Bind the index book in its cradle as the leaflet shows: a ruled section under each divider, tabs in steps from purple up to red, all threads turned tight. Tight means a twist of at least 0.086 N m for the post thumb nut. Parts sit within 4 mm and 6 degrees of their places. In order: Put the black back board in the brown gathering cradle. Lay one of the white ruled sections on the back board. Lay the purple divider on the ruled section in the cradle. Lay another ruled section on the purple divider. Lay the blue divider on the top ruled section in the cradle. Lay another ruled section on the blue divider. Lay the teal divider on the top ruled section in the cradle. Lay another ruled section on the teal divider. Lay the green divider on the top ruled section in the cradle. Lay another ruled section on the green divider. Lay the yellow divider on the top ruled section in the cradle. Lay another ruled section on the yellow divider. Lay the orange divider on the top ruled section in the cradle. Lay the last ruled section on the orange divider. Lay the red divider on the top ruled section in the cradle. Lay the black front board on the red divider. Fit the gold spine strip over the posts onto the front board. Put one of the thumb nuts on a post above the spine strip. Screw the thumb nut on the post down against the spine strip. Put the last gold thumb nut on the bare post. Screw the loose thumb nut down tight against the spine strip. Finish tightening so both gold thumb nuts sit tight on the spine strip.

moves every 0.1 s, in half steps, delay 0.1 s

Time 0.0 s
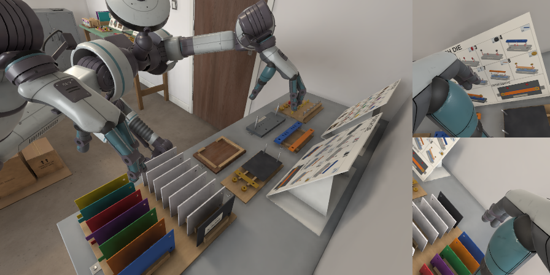C538 R453570323499600499592500460119t521486652i530630654m506630655e352597336 L561574404500600500408500540119t522514652i530370654m506370654e552550526

hold
B500499499
B500496498
B499492496
B499488494
B499484492
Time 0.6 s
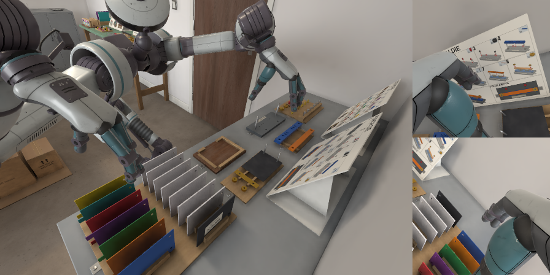C538 R451569321499600499591500459119t521486652i530630654m506630655e349597333 L559574401500600500409500540119t522514652i530370654m506370654e551550521

B498480490
B498476488
B498474486
B498471485
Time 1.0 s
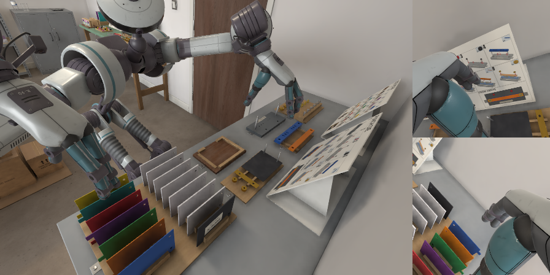C538 R441569311499600499590500456119t521486652i530630654m506630655e338597326 L551574388500600500410500543119t522514652i530370654m506370654e547550507

B497468484
B497466483
B497465481
B497464481
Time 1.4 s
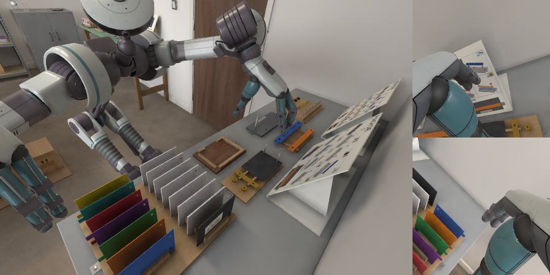C538 R426570298499600499588500453119t521486652i530630654m506630655e326597319 L540574370500600500412500547119t522514652i530370654m506370654e542550492

B496462481
B496462480
B497462480
B497462480
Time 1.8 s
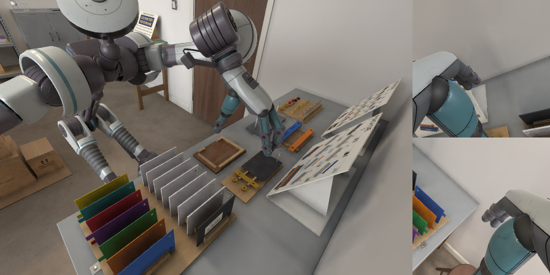C538 R403570280499600499585500447119t521486652i530630654m506630655e302597307 L521574344500600500415500553119t522514652i530370654m506370654e530550462

B497463481
B497465482
B497466483
B497468483
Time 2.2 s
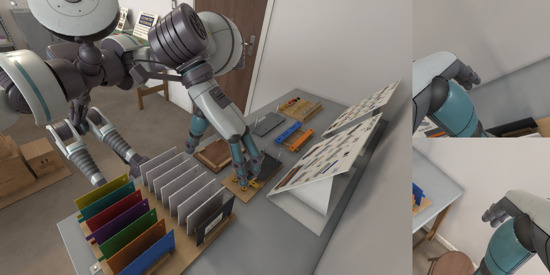C538 R383570266499600500581500442119t521486652i530630654m506630655e284597298 L504574323500600500418500558119t522514652i530370654m506370654e520550441

B497470484
B498473486
B498477488
B498480490
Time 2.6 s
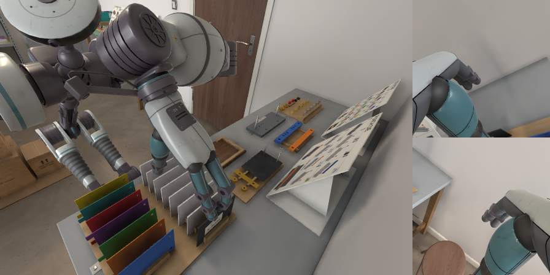C538 R365570255500600500579500438119t521486652i530630654m506630655e269597293 L490574307500600500421500562119t522514652i530370654m506370654e511550425

B499483492
B499487493
B499491495
B500495497
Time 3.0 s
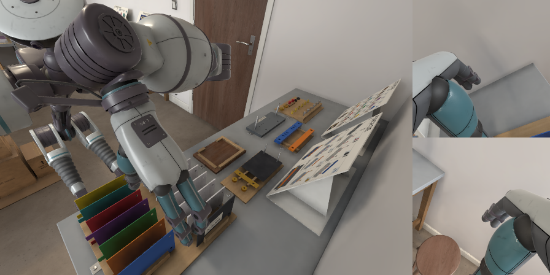C538 R356570250499600500577500436119t521486652i530630654m506630655e262597290 L482574298500600500423500563119t522514652i530370654m506370654e507550417

hold
hold
hold
hold
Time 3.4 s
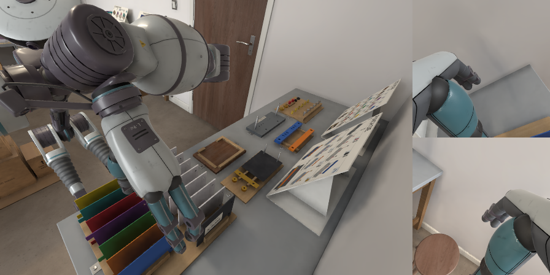C538 R355570250499600499577500436119t521486652i530630654m506630655e261597290 L481574298500600500423500564119t522514652i530370654m506370654e507550417

hold
hold
hold
hold
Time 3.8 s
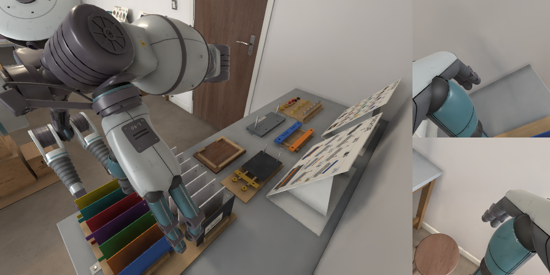C538 R355570250499600499577500436119t521486652i530630654m506630655e261597290 L481574298500600500423500564119t522514652i530370654m506370654e507550417

Lm500501500
Li498500500m500515501
Li495500500m500552485
Li493500499m502570456
Li494500499m503556446
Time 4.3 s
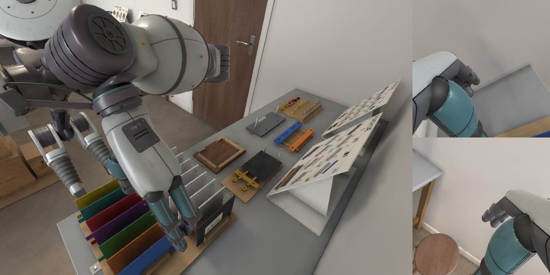C538 R355570250499600499577500436119t521486652i530630654m506630655e261597290 L481574298500600500423500564097t522514652i525371653m506421639e507550417

Lm502525458
hold
Lm500502492
Lm500500495
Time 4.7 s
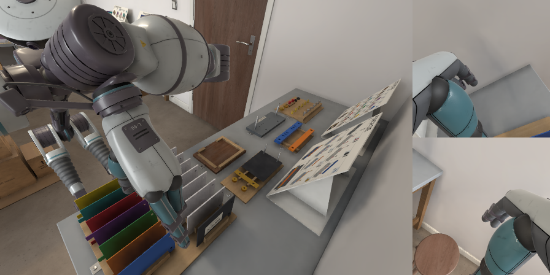C538 R355570250499600499577500436119t521486652i530630654m506630655e261597290 L481574298500600500423500564085t522514652i522371653m508446597e507550417

hold
hold
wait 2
Ri498500500m500485500
Ri495500500m500452488
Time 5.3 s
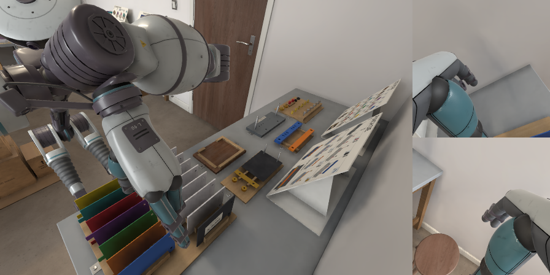C538 R355570250499600499577500436119t521486652i530630654m506627655e261597290 L481574298500600500423500564085t522514652i522371653m508446594e507550417

Ri493500499m502431459
Ri494500499m503443442
Rm503472452
hold
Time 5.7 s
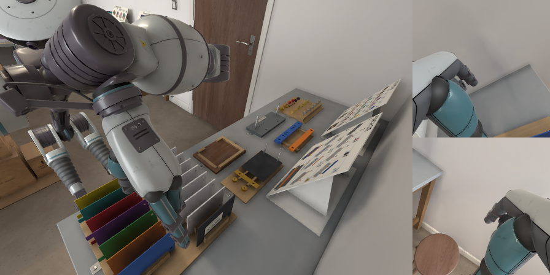C538 R355570250499600499577500436085t521486652i522629653m508555600e261597290 L481574298500600500423500564085t522514652i522371653m508446594e507550417

hold
hold
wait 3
Le500492503
Le496466512
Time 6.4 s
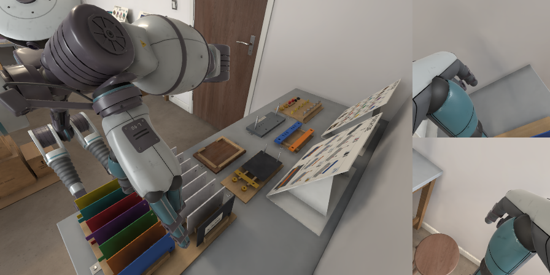C538 R355570250499600499577500436085t521486652i522629653m509554593e261597290 L481574298500600500423500564085t522514652i522371653m508446594e507550417

Le493446517
Le489440520
Le487438519
L500500500e485438520
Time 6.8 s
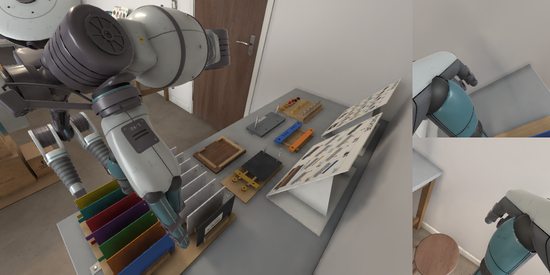C538 R355570250499600500577500436085t521486652i522629653m509554593e261597290 L481574298500600501423500564085t522514652i522371653m508446594e504537421

Le481436518
Le480440517
Le476440515
Le473440514
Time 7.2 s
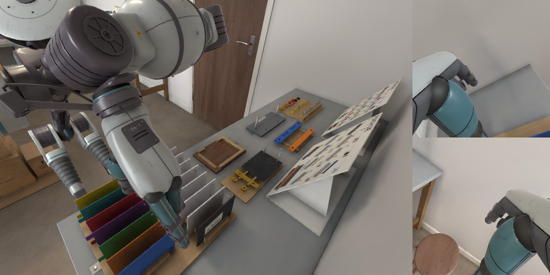C538 R355570250499600499577500436085t521486652i522629653m509554593e261597290 L481574298500600501423500564085t522514652i522371653m508446594e501527423

Le478454511
hold
hold
hold
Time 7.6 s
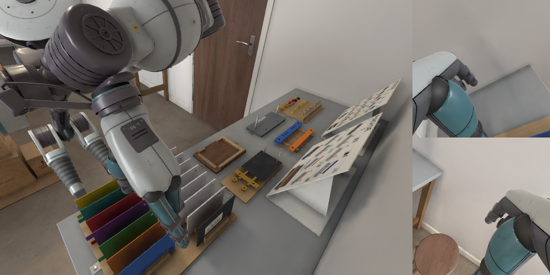C538 R355570250499600499577500436085t521486652i522629653m509554593e261597290 L481574298500600500423500564085t522514652i522371653m508446594e497518425

hold
hold
hold
hold
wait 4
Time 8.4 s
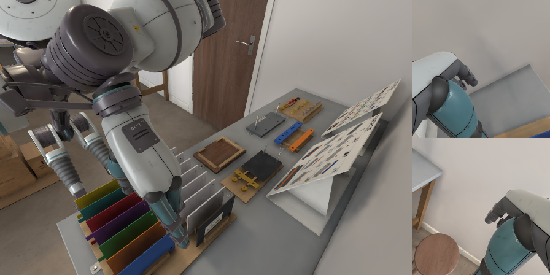C538 R355570250499600499577500436085t521486652i522629653m509554593e261597290 L481574298500600500423500564085t522514652i522371653m508446594e497518425

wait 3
Re513510494
hold
Re513512494
Rt500501500i499492502 Lt500499500i500509502
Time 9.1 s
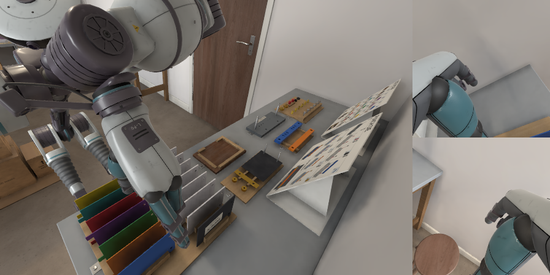C538 R355570250499600499577500436085t521486652i522629653m509554593e264599289 L481574298500600500423500564085t522514652i522371653m508446594e497518425

R508500494498502497500t500504501i499488502e511510495 L506500508500502500500t500495501i500512502
R517500486495504493500t500508501i500486501 L513502518500506500500t500492501i500514501e518518519
R529498475494504487500t500510501i500488500 L525506529500510500500t500490501i500511500e540548536
R540498467492506481500t500511500i500489500 L534512542500512500500t499490500i499511500e552570546
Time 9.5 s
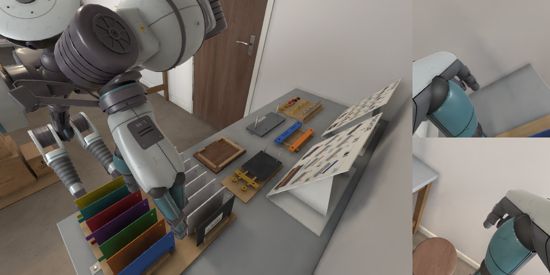C538 R359569247505600497575494435069t522494653i522614654m509554593e265601288 L483575301500600500426500567069t522506653i522386654m508446594e501522429

R555498456488510476500t500511500i500490500 L549516556500516500500t499490500i499510499
R568496447485512472500t500511500i500489500 L557516567501520502500t500489500i500511493
R573490444480510468500t500511500i500489500 L560516575501522502500t500489500i502511487
R577486446477510465500t500511500i500489500 L561520579500524500500t501490497i503510483e532540605
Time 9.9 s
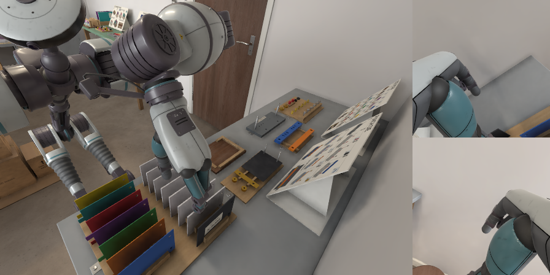C538 R373568235523596486567474431049t522507653i521600654m509554593e267603288 L495578315500600500436500577049t521493653i522401648m508446594e511534447

R582482450478508462500t500511500i501489500 L564522580500524500500t501489491i503509488e525538605
R585478454475504461500t500511500i501489500 L564524580501524502500t502489484i502509494e520542601
R588474465473502462500t500511500i501489500 L563526578501524502500t502490483i501509498e515546594
R589468474473500462500t500510500i501489500 L563526575501524502500t501491488i500506499e510544594
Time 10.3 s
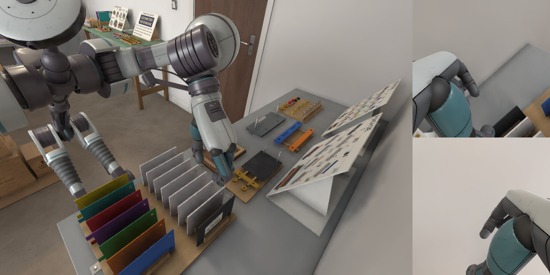C538 R393563224546583469554446435029t522521653i522587654m509554593e269605286 L509583332501600500451500587028t524478638i525413636m508446594e515543469

R590462485473496462500t500510500i501489500 L563528575501524502500t500491495i500505500e505542590
R590460495472492464500t500510500i501496500e543534484 L563528578500522500500t500491499e501544585
R589458508471490466500t500510500i501496500e559550483 L561530577500522500500t500493500i500503500e497544583
R590458520472488468500t500511500i500498500 L561534577501524502500t500497500e494542578
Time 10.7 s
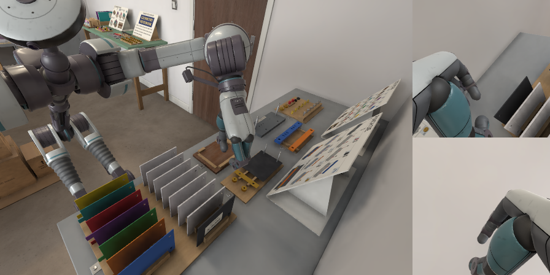C538 R413553222566562458541423451013t522533653i524578655m509554593e278609283 L522589349501600500467500595016t524468634i526418636m508446593e516553488

R586458532472484468500t500504499i500493499m500500499 L563534575501524502500t500499500e491536570
R583460542472482471500t500499500i499500500 L563536575501522502500t500498500
R579460552473480472500t500501500i500500501 L560534575501522502500t501499499i501503499m500500499
R577464561473478475500t500503500i500498500 L560536575500522500500i500501500
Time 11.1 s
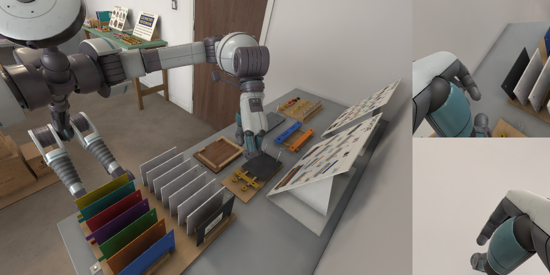C538 R431543231582539457529408472008t522536653i524576655m509554592e295622280 L536597366500600500485500599013t524465633i526419635m508446593e514561502

R572468567475478478500t501516496i502485495m500500497 L560538575500522500500t500499500i500499500e487528548
R566470573476476480500t500501500i500501500m500500501 L560540575501522502500i500499500e487526541
R561474579475474481500t499499501m500500501 L559540573501522502500i500499500e488524535
R558478582476474483500t499494502 L558542572500522500500e491522526
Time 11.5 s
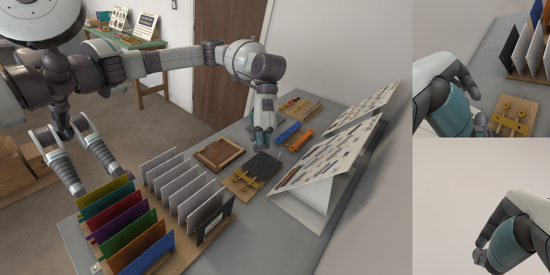C538 R445537244591522465520402491000t522544652i525570653m509554592e305626278 L547604380500600500499500600012t524465633i526419635m508446593e511566510

R553484585477474485500 L558542572500522500500e492520523
R550488587476474487500 L558544572501522502500e494520516
R546494590476472490500 L557546570503522500500e497518510
R541498593477472492500 L555542567502520499500e497516507
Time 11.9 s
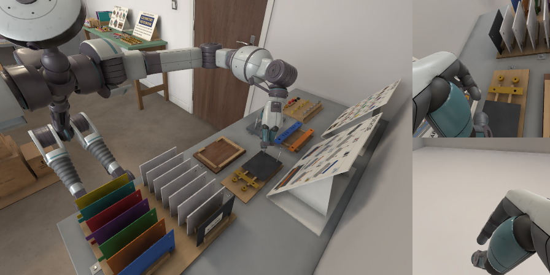C538 R458533267598506482509401514004t521540653i524576655m509554593e311622275 L562615398500600500518500598012t524465633i526419635m508446593e509572516

R535502595478472493500 L545536556500516500500e500512503
R533506595478470493500 L537530545500514500500
R530512594478470496500 L528522532502510499500
R527518594476470497500 L518514519502506499500
